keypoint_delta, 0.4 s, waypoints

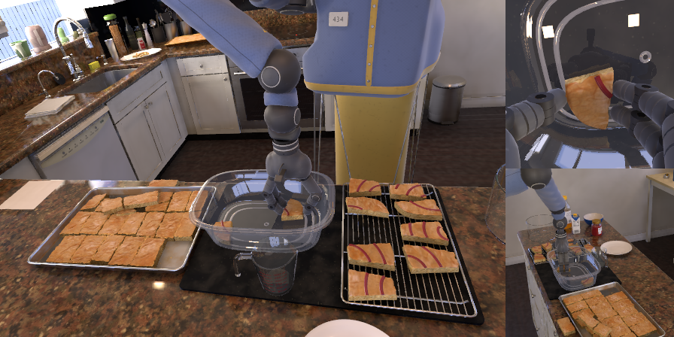R 20 572 656, 1 100 0, -92 1 40, 49, tips 0 -37 176, 15 34 178, -15 35 178. Base. Camera 615, -9 55 83, 99 15 0

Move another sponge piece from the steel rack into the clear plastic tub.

R491505504521493492513505495t500498500i500502500m500503500 B500500500
